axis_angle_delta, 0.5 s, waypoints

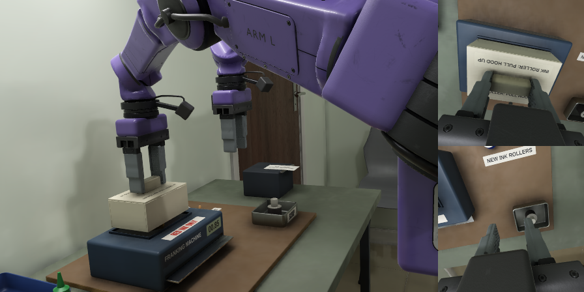R 522 -270 994, 0 0 -100, 0 -100 0, 39. L 591 -44 962, 0 0 -100, 3 -100 0, 55. Base. Camera 77 563 1154, 50 -85 -17, -87 -49 -7

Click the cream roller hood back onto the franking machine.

right position: 0.0 0.0 0.0; rotation: 0.04 0.97 0.23 0.2
left position: 0.0 0.0 -1.2; rotation: 0.41 -0.55 0.73 0.6; gripper: 4.5
base: 0.0 0.0 0.0
